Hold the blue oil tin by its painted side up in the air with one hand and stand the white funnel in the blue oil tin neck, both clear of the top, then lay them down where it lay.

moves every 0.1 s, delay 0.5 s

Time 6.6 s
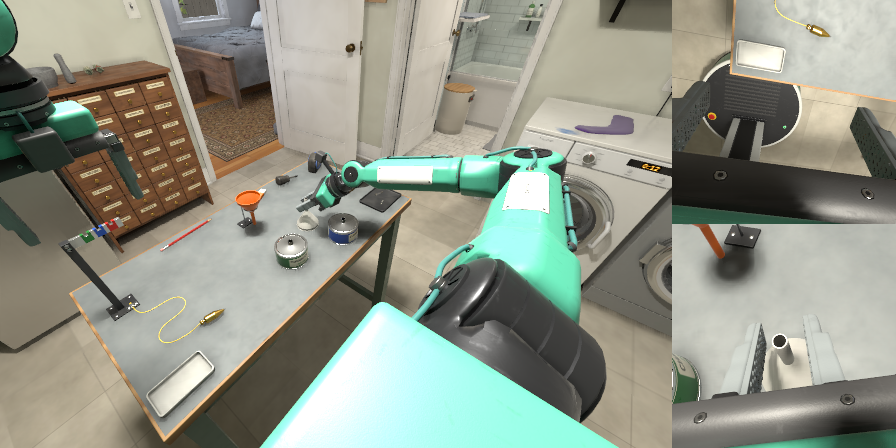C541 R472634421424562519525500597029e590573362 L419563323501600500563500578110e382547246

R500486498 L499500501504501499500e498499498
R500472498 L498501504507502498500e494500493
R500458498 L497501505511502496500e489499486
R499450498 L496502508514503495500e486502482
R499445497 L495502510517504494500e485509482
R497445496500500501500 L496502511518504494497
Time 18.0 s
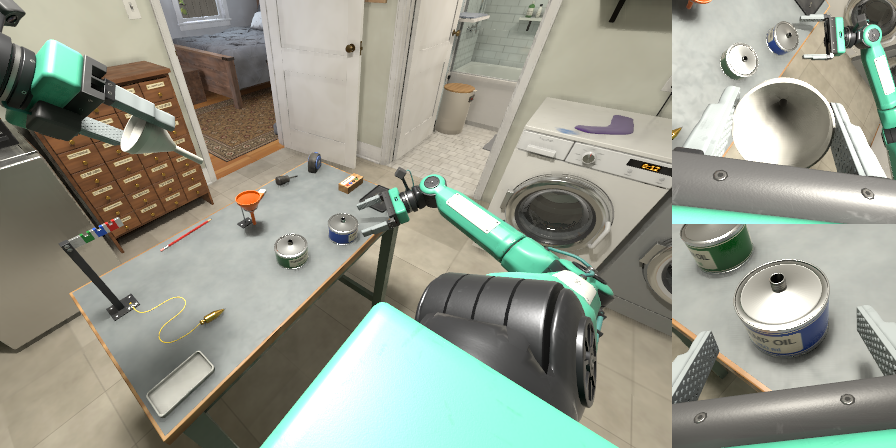C541 R515638408410542494494500600108e606612327 L436545347549567555586452482066e378556243

R489501498
hold
R500498499
R500498499500500500460
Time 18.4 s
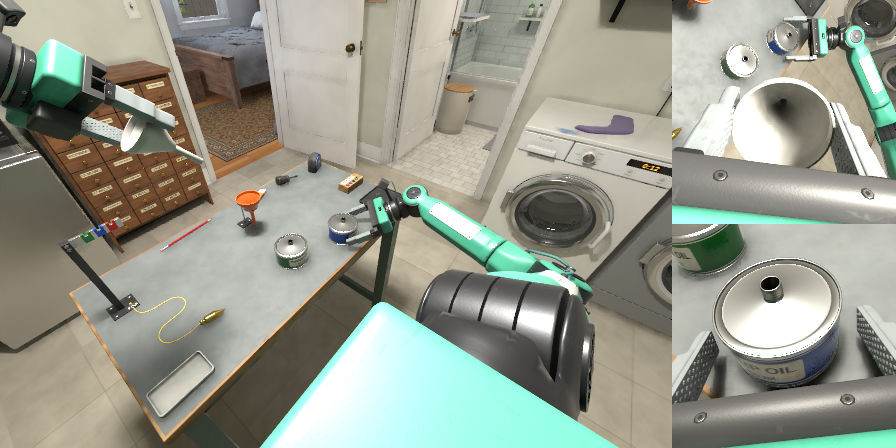C541 R505646407409542494494500600108e602616330 L436545347549567555586452482066e378556243

R500499499500500500460
R500499499501500500460
hold
hold
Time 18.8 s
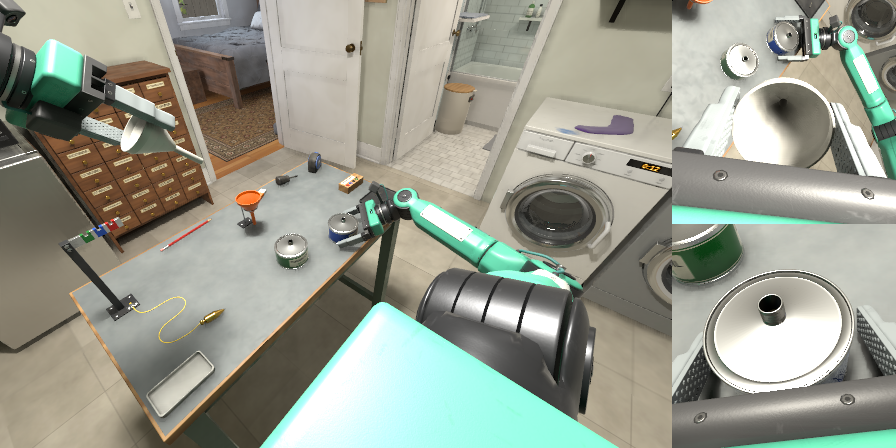C541 R500647407410542494494500600108e600617332 L436545347549567555586452482066e378556243

hold
R501498498500500500460
R501498498500500500490
R500498499500500500490
R500499499500500500490
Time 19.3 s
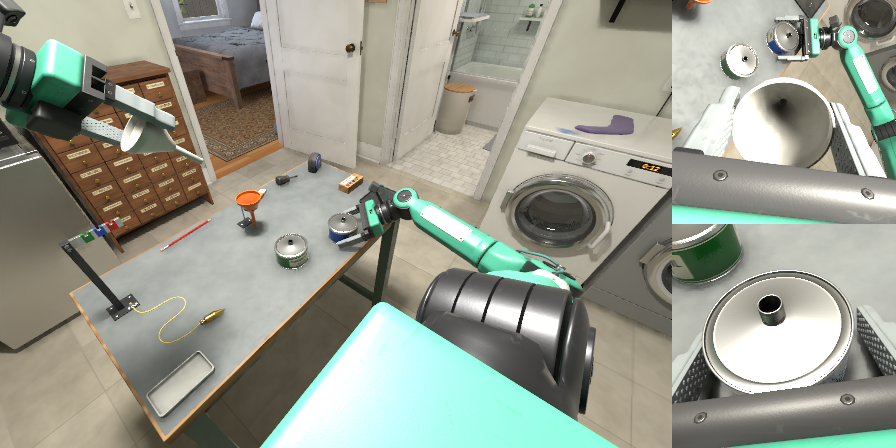C541 R500647407410542495494500600108e600617331 L436545347549567555586452482066e378556243

hold
hold
hold
hold
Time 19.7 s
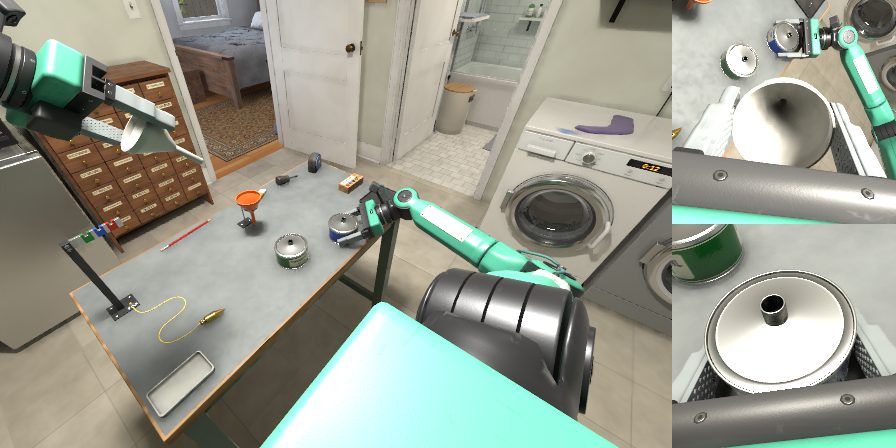C541 R500647407410542495494500600089e600617331 L436545347549567555586452482066e378556243

R500486499 L503504496498501503500
R499473498 L505511493495501506500
R498460496e509481507 L508517490493501510500
R494455490500499500500 L509521488492502512500
R484460477500493500500 L510524486490502513500
R475472464500488500500 L510525486489502514500
R470482457500485500500 L510525487489502515500
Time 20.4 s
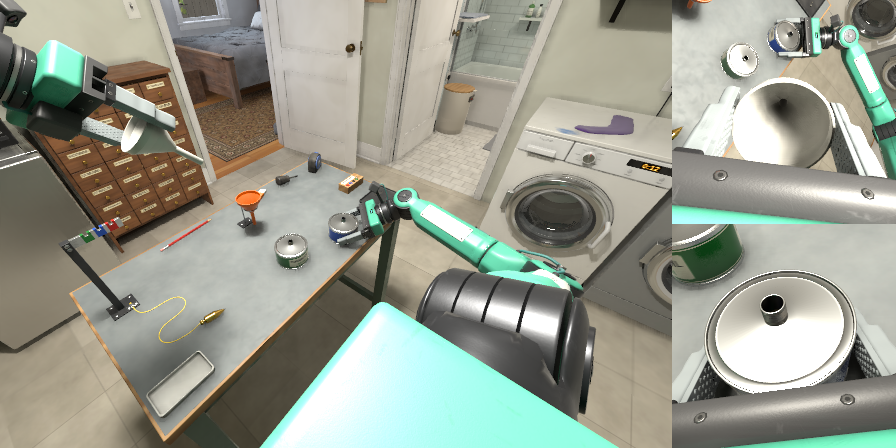C541 R500646407410542495494500600089e600616331 L436546347549569554586453483066e378556244

R469486454500485501500 L509525487489502515500
R469488453500485501500e492492515 L509525486490502514500
R469488453500485500500e490490518 L509524486490503514500
R469488454500485500500e487491520 L508522487490503513500
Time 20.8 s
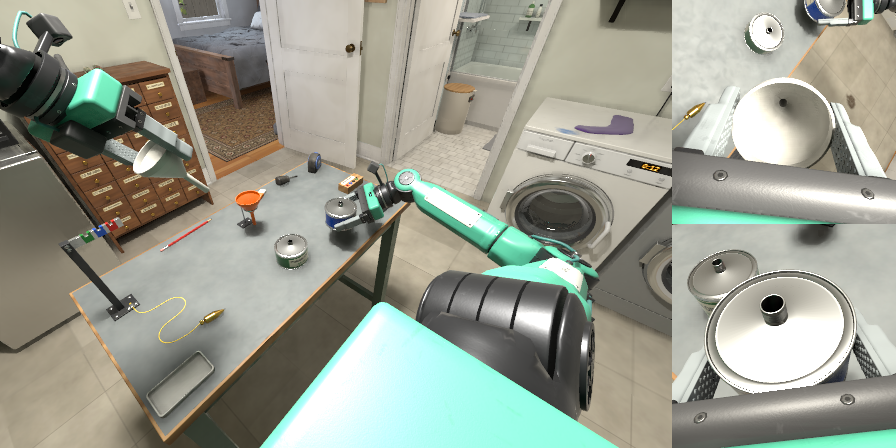C541 R497629403410543491490500600089e604609334 L440555343538581544593465485066e380552245

R469489454500485500500 L507521489491502512500
R469489454500485500500 L506516491493501510500
R469488454500485500500 L505511492494501507500
R470488454500485501500 L502505495497500504500
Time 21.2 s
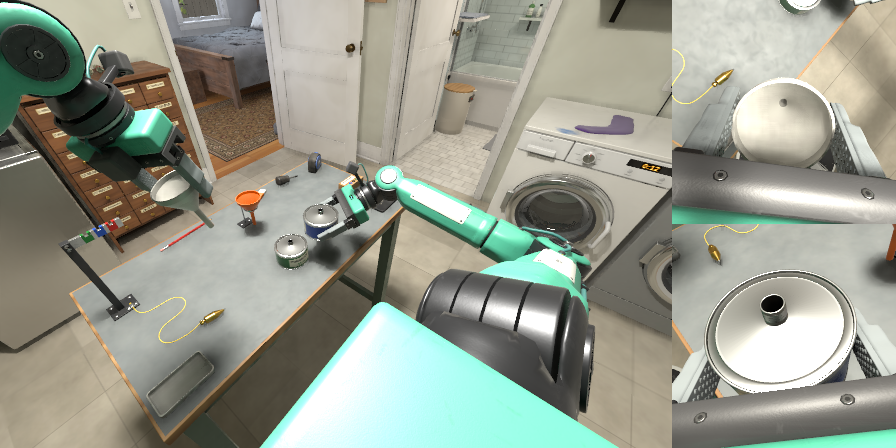C541 R484624384414542472469500595089e602606339 L444566338520593530598483486066e384547249

R470488454500485501500
R469488455500485500500 L500499498500500500500
R469488455500486500500
R472489458500487500500
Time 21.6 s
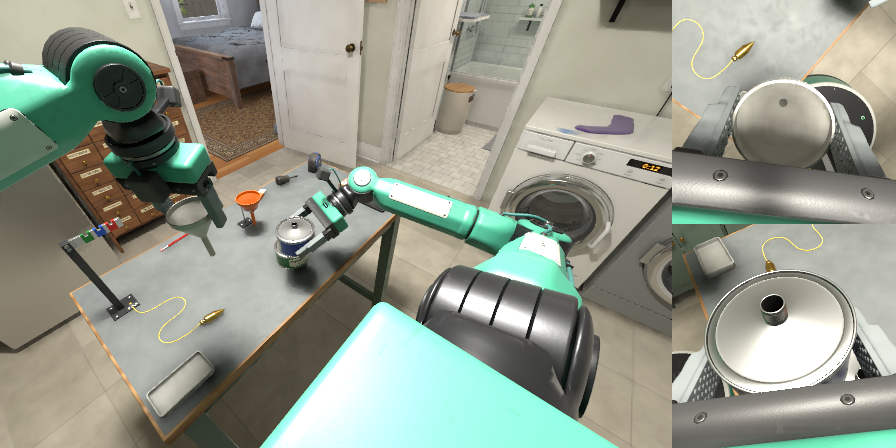C541 R470619365422543454449500586089e595602347 L447575334504598517599499484066e389544253

R475490462500488500500
R481492471500490501500
R487494479500493501500
R493496489
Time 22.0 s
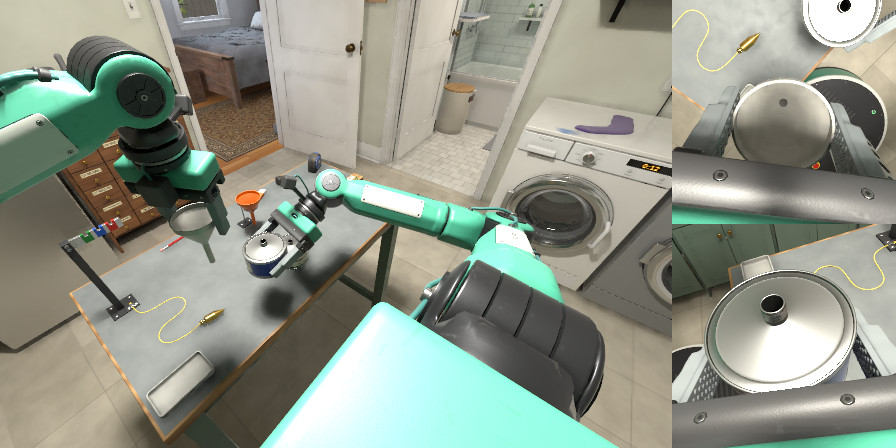C541 R458615346434543438431500573089e582606355 L448577333500599514599502484066e390544254

R498498495500499500500
hold
R500499499
L501499499
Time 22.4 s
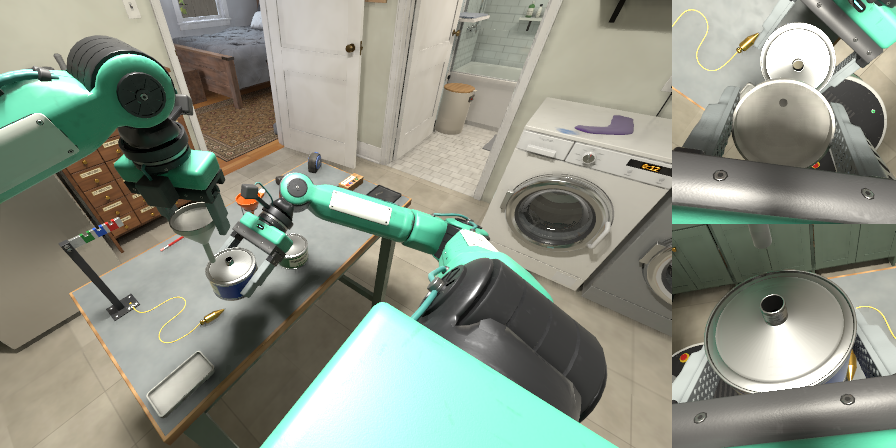C541 R448611331446543427420500560089e566613359 L448577333500599514599502484066e391544255

L502501501
L504503503
L504505503
L503505502
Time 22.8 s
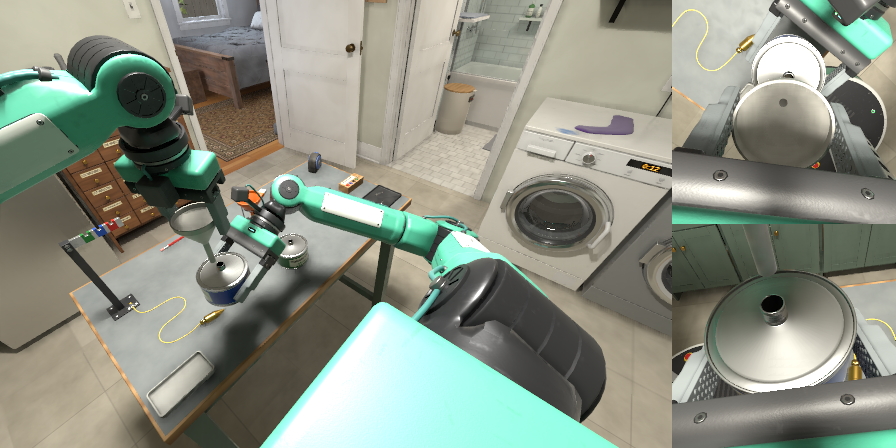C541 R446610328448542426418500557089e563614359 L448577333500599514599502484066e391544255

hold
hold
L500499498
hold
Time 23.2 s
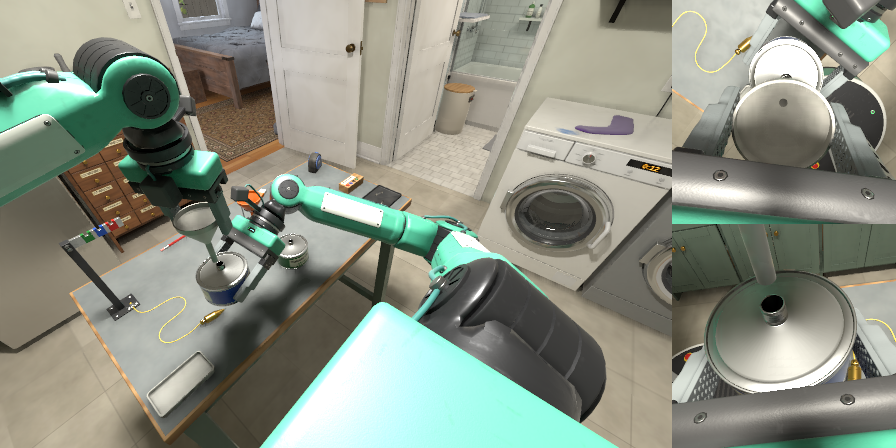C541 R446610328448542426418500557089e563614360 L449577334501599514599502484066e391544255

hold
L500501498
L500503497
L500505497
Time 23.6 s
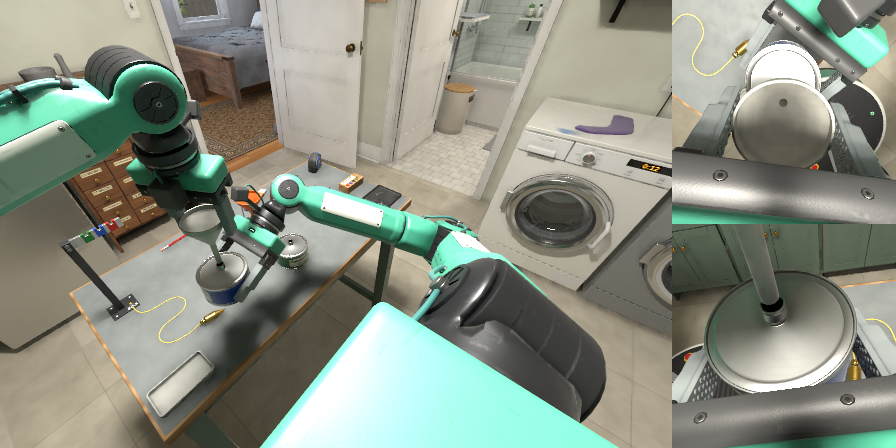C541 R446610328448542426418500557089e563614360 L449579335500599514599502484066e392545256

L500508498
L500513499
L500517499e498509500
L500519498e498509500
L500518498e498510500
Re498504499 L500514498e499508500
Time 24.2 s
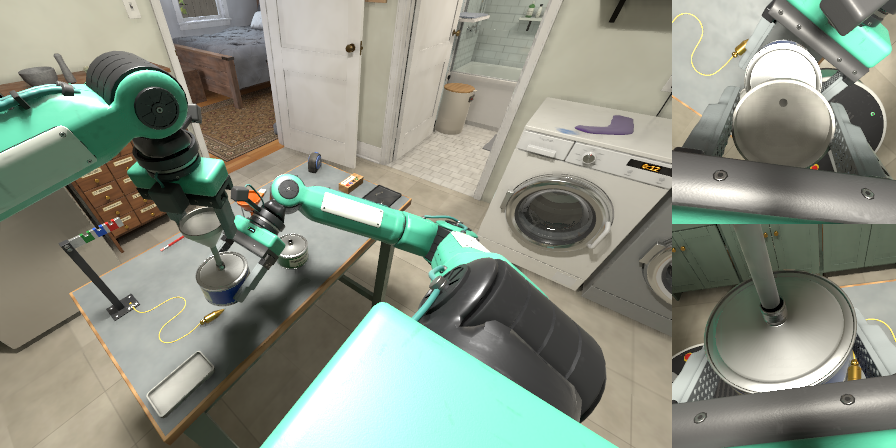C541 R446610328448542426418500557089e563614360 L449581335501599514599502484066e391546256

L501509499
hold
L500500498
hold
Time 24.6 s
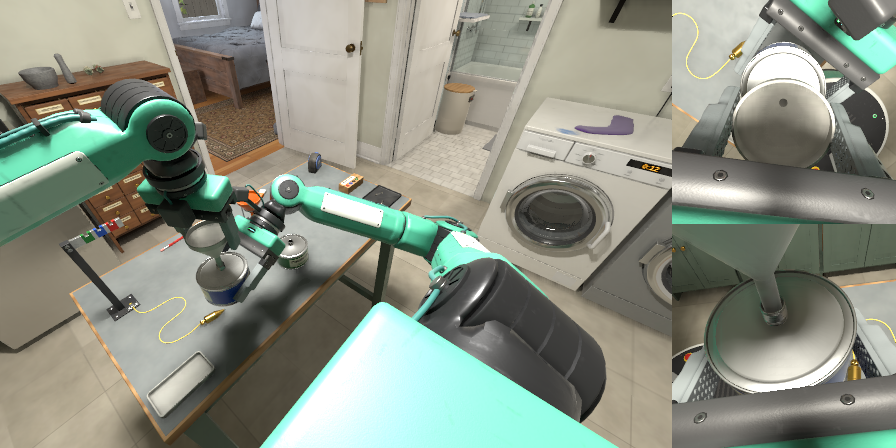C541 R446611328448542426418500557089e563614359 L449588335501599514599502484066e391549256

L500500498
hold
hold
L500499498500500500522
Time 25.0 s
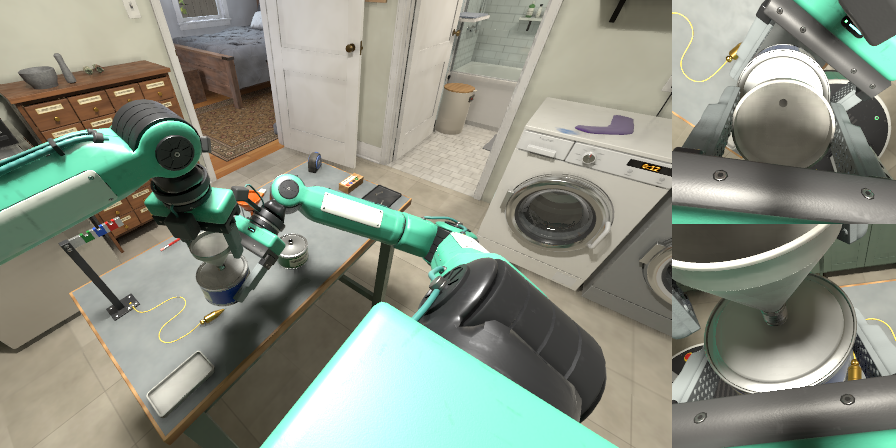C541 R446610328448542426418500557089e562615359 L449592335501599514599502484066e390551256

hold
hold
hold
L500494499
L500486499
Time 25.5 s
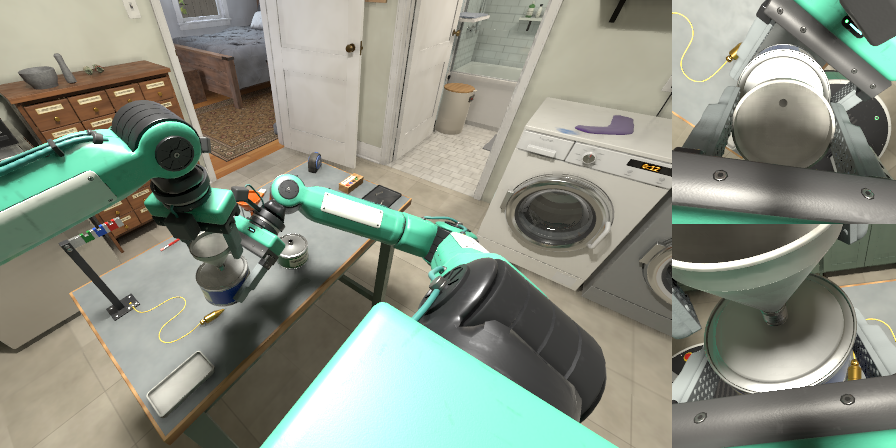C541 R446610328448542426418500557089e562615359 L449592335501599514599502484066e390551256

L501477498
L501471498
L501471499
L500476499
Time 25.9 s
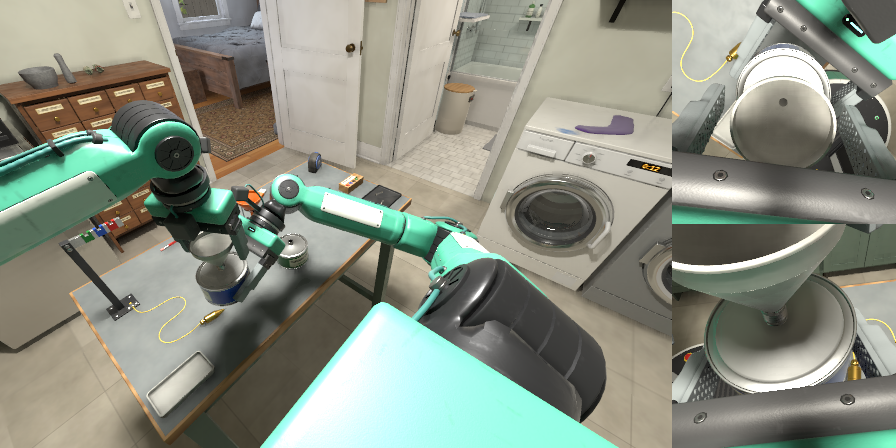C541 R446610328448542426418500557089e562615359 L449592334501599514599502484088e390551256

L500484498
L500492498
hold
hold
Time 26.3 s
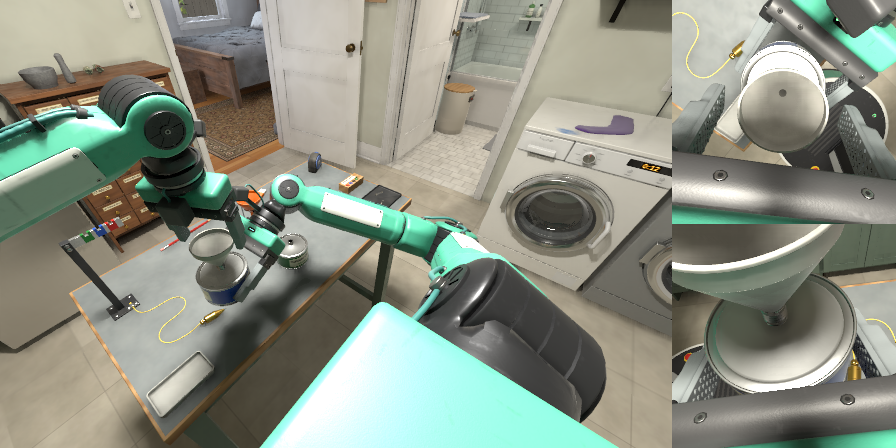C541 R446610328448542426418500557089e562615359 L449584334501599514599502484088e391547256

R507501507500503500500
R514503517500506500500
R521506528500510500500
R526507536500512500500
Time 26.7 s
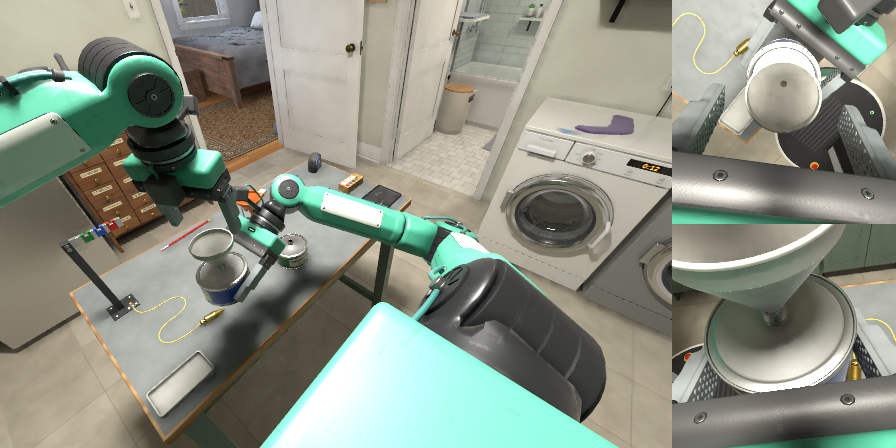C541 R446610328448542426418500557089e562615359 L449577334501599514599502484088e392544256

R529509541501514500500
R531509543501514500500
R531509543500515500500e537482485
R531509543500515500500e531489483
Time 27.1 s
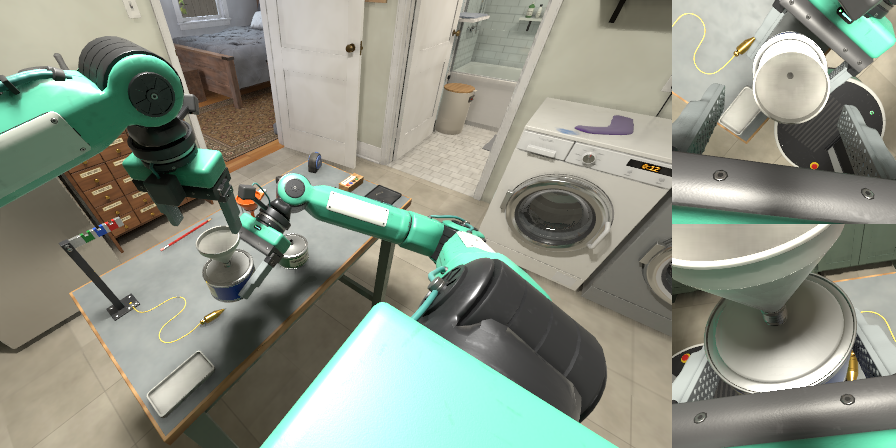C541 R448611332445542428421500561089e567613359 L449577335501599514599502484088e392544256

R531510543500515500500e526496481
R531510544500515500500
R532510544500515500500
R532510544501515500500
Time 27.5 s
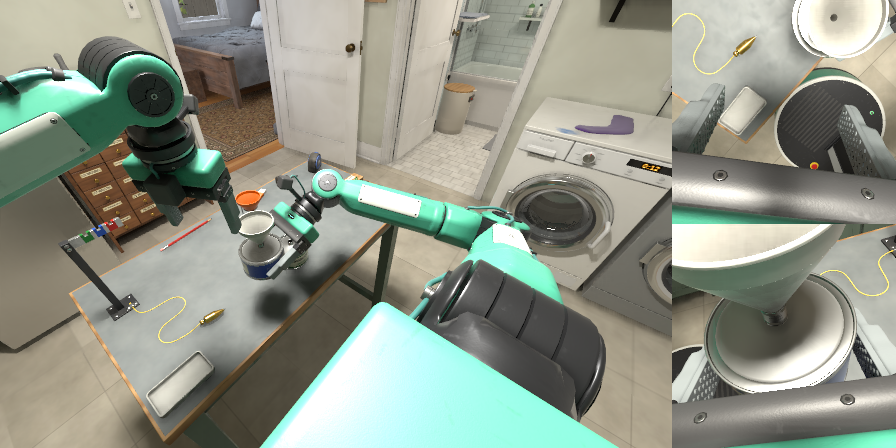C541 R460615349432542440434500575089e586603355 L449577335501599514599502484088e392544256

R532510544501515500500
R532509544500515500500
R532509544500515500500
R532511544500515499500
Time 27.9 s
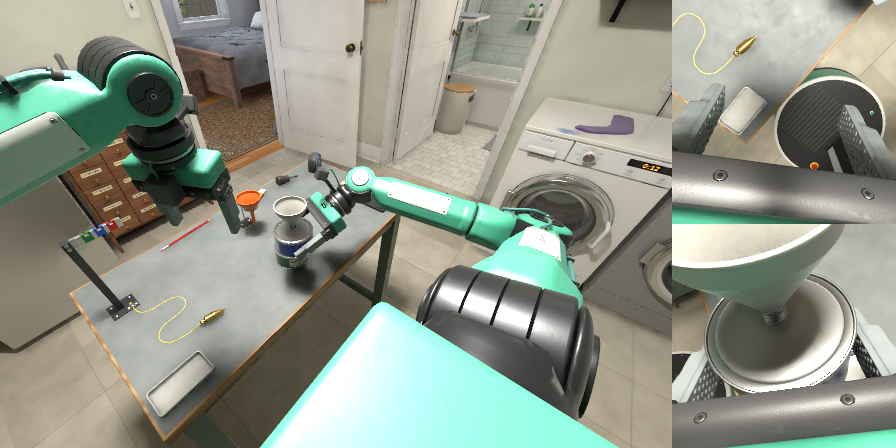C541 R473619368420542457452500588089e598601346 L449577335501599514599502484088e392544256

R530519540500514500500e502507492
R525527533500512500500
R515534519500507500500
R505536507
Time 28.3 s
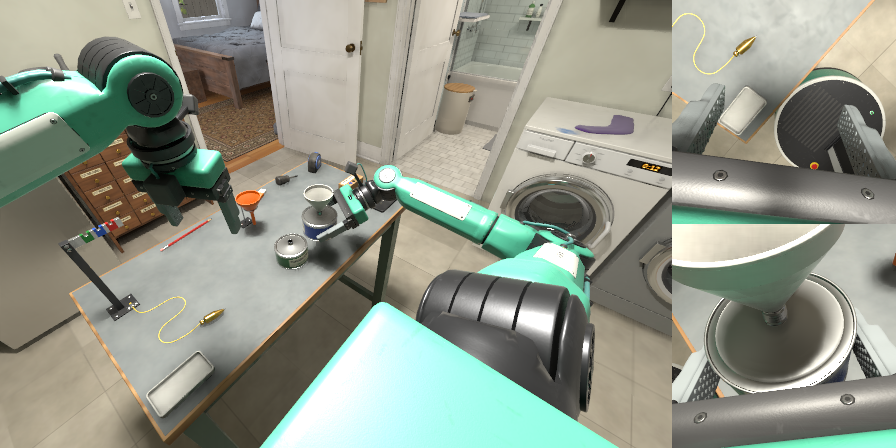C541 R486624388413542475472499596089e603605338 L449577335501599514599502484088e392544256

R500529500
R500520498
R500513498
R500510498
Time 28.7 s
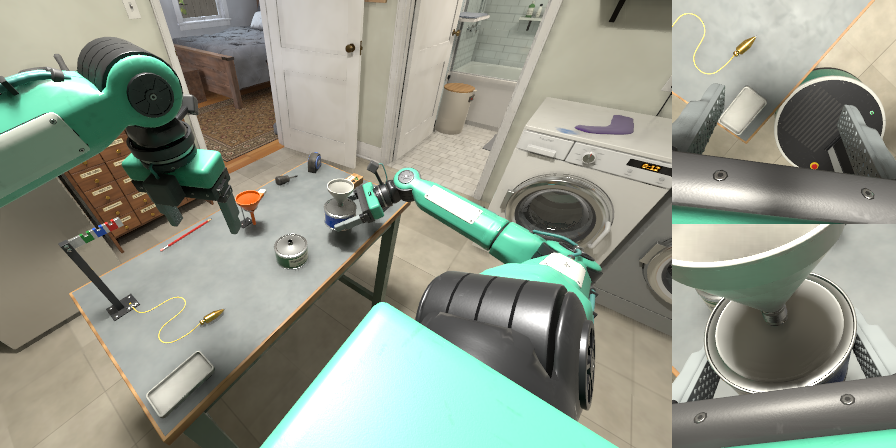C541 R499632405410542492491499600089e604608334 L449577335501599514599502484088e391544256

R500505498
hold
hold
R500500498500500500521
